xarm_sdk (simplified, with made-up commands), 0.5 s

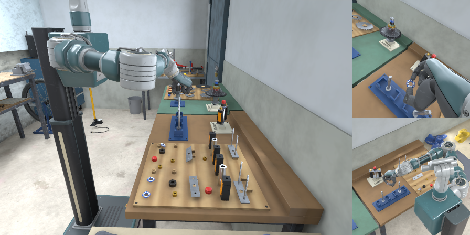R 460 91 164, -10 29 -95, 94 33 1, 9, tips 18 30 107, 18 63 109, 6 45 65, -10 42 57, -22 41 52. Base. Camera 498 -869 440, -6 92 -38, 100 7 1
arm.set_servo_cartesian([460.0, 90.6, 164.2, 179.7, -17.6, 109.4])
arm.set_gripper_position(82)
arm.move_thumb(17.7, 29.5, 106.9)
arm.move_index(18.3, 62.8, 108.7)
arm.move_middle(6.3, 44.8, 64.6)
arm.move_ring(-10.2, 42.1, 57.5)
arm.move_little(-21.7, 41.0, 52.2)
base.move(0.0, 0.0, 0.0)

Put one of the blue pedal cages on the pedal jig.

arm.set_servo_cartesian([449.6, 151.6, 141.1, 179.8, -17.8, 111.9])
arm.set_gripper_position(0)
arm.move_thumb(17.6, 32.4, 105.0)
arm.move_index(19.0, 57.5, 106.5)
arm.move_middle(6.4, 44.8, 64.7)
arm.move_ring(-10.3, 42.1, 57.4)
arm.move_little(-21.3, 41.0, 52.3)
base.move(-0.1, -0.1, 0.0)
